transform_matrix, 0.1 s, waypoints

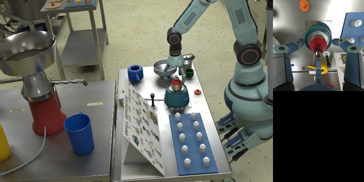R 315 -33 159, -4 0 -100, 50 86 -1, 83, tips 0 -49 146, 43 25 146, -43 25 146. Base. Camera 488 1333 1063, 3 -82 -58, -100 2 -9
matrix: -0.864 0.503 -0.036 0.315 0.503 0.864 0.005 -0.033 0.034 -0.014 -0.999 0.159; gripper: 0.083; thumb: 0.000 -0.049 0.146; index: 0.043 0.025 0.146; middle: -0.043 0.025 0.146
base: 0.000 0.000 0.000

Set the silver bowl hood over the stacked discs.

matrix: -0.864 0.503 -0.036 0.313 0.503 0.864 0.005 -0.041 0.034 -0.014 -0.999 0.165; gripper: 0.084; thumb: 0.000 -0.050 0.146; index: 0.044 0.025 0.146
